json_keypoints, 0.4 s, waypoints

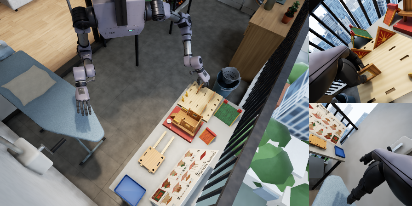R 418 -301 260, 39 -10 -91, 92 9 39, 96, tips 15 -12 123, 26 105 124, 5 106 125, -16 106 122, -40 102 103. L 295 571 83, 0 0 -100, -77 -64 0, 19, tips 15 -30 124, 22 -64 125, 5 -64 125, -11 -40 66, -27 -38 60. Base. Camera 1121 -120 1381, -49 18 -85, 25 97 6
{"right": {"points": [371.2, -289.1, 369.9, 365.1, -306.4, 237.9, 471.7, -296.1, 282.6], "thumb": [15.0, -12.1, 123.1], "index": [25.9, 105.5, 124.4], "middle": [5.0, 106.4, 125.3], "ring": [-16.1, 106.2, 121.7], "little": [-39.7, 102.1, 103.2]}, "left": {"points": [294.7, 571.3, 203.2, 279.8, 558.6, 83.2, 309.7, 583.6, 83.2], "thumb": [14.7, -30.1, 123.9], "index": [22.0, -64.4, 125.5], "middle": [5.0, -63.8, 125.0], "ring": [-11.3, -39.6, 65.8], "little": [-27.1, -37.9, 59.6]}, "base": [0.0, 0.0, 0.000]}

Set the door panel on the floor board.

{"right": {"points": [371.1, -289.0, 369.6, 365.1, -306.2, 237.6, 471.6, -295.9, 282.3], "thumb": [15.0, -12.0, 123.1], "index": [25.9, 105.4, 124.4], "middle": [5.0, 106.3, 125.3], "ring": [-16.1, 106.2, 121.8], "little": [-39.7, 102.0, 103.2]}, "left": {"points": [294.6, 571.7, 203.1, 282.1, 561.2, 83.1, 307.2, 582.1, 83.1], "thumb": [14.7, -34.1, 124.9], "index": [21.0, -59.4, 125.5], "middle": [5.0, -59.7, 126.0], "ring": [-11.5, -40.0, 65.3], "little": [-27.2, -37.8, 59.3]}, "base": [-0.1, -0.1, 0.000]}
